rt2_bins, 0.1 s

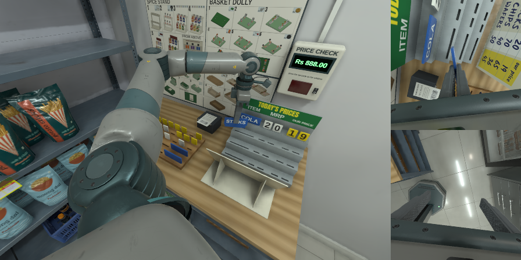R 458 -391 351, 0 0 -100, 0 -100 0, 128. L 578 458 203, 0 1 -100, -65 -76 0, 5. Base. Head 57 41. Camera 100 72 642, 41 64 -65, 84 -54 0

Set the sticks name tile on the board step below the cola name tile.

0 128 128 128 128 128 128 0 134 124 127 128 128 112 255 128 128 128 128 128
